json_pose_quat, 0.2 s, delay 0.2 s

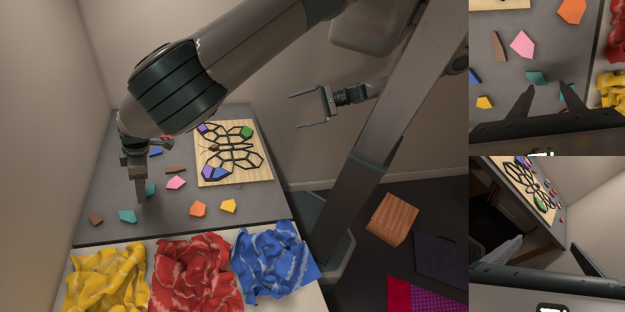R 233 -85 57, 74 54 -41, 65 -39 66, 128. L 390 616 43, 7 10 -99, -81 59 0, 66. Base. Camera -126 853 691, 42 -59 -69, -78 -62 5
{"right": {"position": [0.233, -0.085, 0.057], "rotation": [0.046, 0.632, 0.550, 0.543], "gripper": 0.128}, "left": {"position": [0.390, 0.616, 0.043], "rotation": [0.054, -0.451, 0.891, 0.028], "gripper": 0.066}, "base": [0.000, 0.000, 0.000]}

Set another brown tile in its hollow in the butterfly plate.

{"left": {"position": [0.431, 0.723, 0.042], "rotation": [0.061, -0.491, 0.868, 0.036]}}
